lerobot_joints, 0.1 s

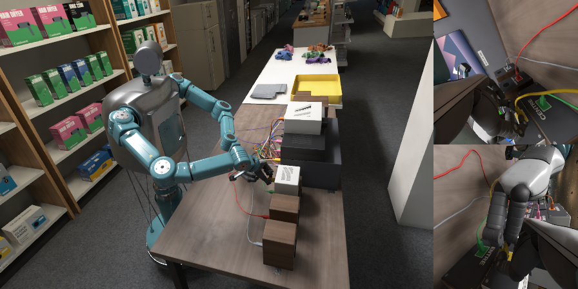R joints 70 30 -64 69 83 -47 -81, 664 -134 111, 61 -1 -79, -6 100 -6, 6, tips 18 32 108, 18 61 109, 7 45 63. L joints 67 4 -84 74 -6 -30 -6, 617 -135 130, 94 -5 -35, 5 100 0, 20, tips 16 -22 107, 17 -71 108, 7 -44 74. Torso joints 302. Base. Camera 801 -970 830, -34 78 -52, 94 33 -12
{"right_j1.pos": 70.0, "right_j2.pos": 29.6, "right_j3.pos": -63.9, "right_j4.pos": 68.9, "right_j5.pos": 83.1, "right_j6.pos": -46.8, "right_j7.pos": -81.3, "right_grip.pos": 6, "right_thumb_x.pos": 18.0, "right_thumb_y.pos": 31.9, "right_thumb_z.pos": 107.6, "right_index_x.pos": 18.2, "right_index_y.pos": 60.7, "right_index_z.pos": 108.7, "right_middle_x.pos": 6.6, "right_middle_y.pos": 45.4, "right_middle_z.pos": 62.6, "left_j1.pos": 66.9, "left_j2.pos": 3.6, "left_j3.pos": -84.1, "left_j4.pos": 74.3, "left_j5.pos": -6.1, "left_j6.pos": -30.4, "left_j7.pos": -6.4, "left_grip.pos": 21, "left_thumb_x.pos": 16.1, "left_thumb_y.pos": -22.4, "left_thumb_z.pos": 106.7, "left_index_x.pos": 16.8, "left_index_y.pos": -70.6, "left_index_z.pos": 107.8, "left_middle_x.pos": 6.6, "left_middle_y.pos": -43.8, "left_middle_z.pos": 73.9, "t1.pos": 302.0, "forward.pos": 0.0, "left.pos": 0.0, "turn_left.pos": 0.0}

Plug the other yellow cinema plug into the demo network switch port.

{"right_j1.pos": 70.0, "right_j2.pos": 29.5, "right_j3.pos": -63.9, "right_j4.pos": 68.9, "right_j5.pos": 83.2, "right_j6.pos": -46.9, "right_j7.pos": -81.4, "right_grip.pos": 0, "right_thumb_x.pos": 19.0, "right_thumb_y.pos": 56.8, "right_thumb_z.pos": 88.5, "right_index_x.pos": 24.0, "right_index_y.pos": 35.3, "right_index_z.pos": 88.1, "right_middle_x.pos": 6.6, "right_middle_y.pos": 45.5, "right_middle_z.pos": 62.6, "left_j1.pos": 66.5, "left_j2.pos": 1.2, "left_j3.pos": -83.4, "left_j4.pos": 67.4, "left_j5.pos": -7.3, "left_j6.pos": -25.6, "left_j7.pos": -6.1, "left_grip.pos": 18, "left_thumb_x.pos": 17.1, "left_thumb_y.pos": -23.4, "left_thumb_z.pos": 106.7, "left_index_x.pos": 17.8, "left_index_y.pos": -65.6, "left_index_z.pos": 107.8, "left_middle_x.pos": 6.5, "left_middle_y.pos": -43.7, "left_middle_z.pos": 73.3, "t1.pos": 302.0, "forward.pos": -0.1, "left.pos": 0.2, "turn_left.pos": 0.0}
